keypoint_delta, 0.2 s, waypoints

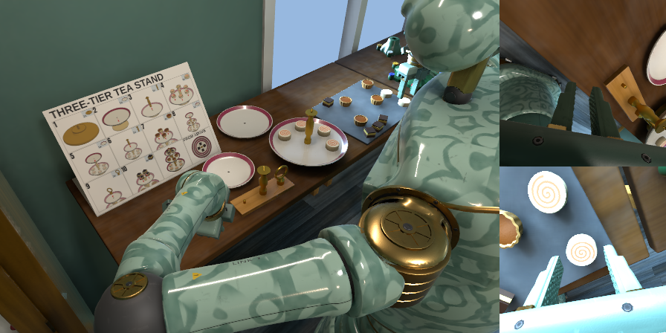R 589 697 1179, 1 100 -1, 91 0 42, 51. L -71 666 540, 10 91 40, 20 -42 89, 18. Base. Camera 752, 0 67 74, 100 0 0

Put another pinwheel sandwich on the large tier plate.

R499504500500499499500499499 L500500500
